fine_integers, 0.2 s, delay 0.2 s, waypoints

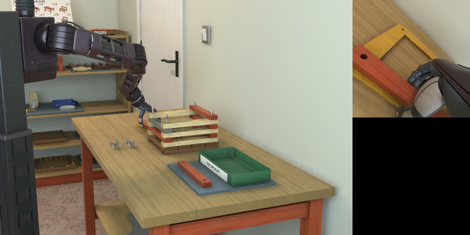R 589 -108 27, 0 3 -100, 84 -55 -1, 47, tips 12 9 105, 18 69 105, 4 69 105, -11 69 102, -23 71 92. Base. Camera -1029 -1426 544, 79 57 -23, 58 -81 -1
58936,-10821,2696,-27435,-14825,-228,4696,1232,949,10464,1801,6910,10542,364,6901,10544,-1065,6920,10244,-2348,7055,9190,0,0,0

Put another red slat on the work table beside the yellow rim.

58934,-10980,4450,-27436,-14826,-229,4775,1240,959,10466,1797,6993,10539,368,7011,10530,-1062,6982,10245,-2390,7050,9186,-5,-4,-2
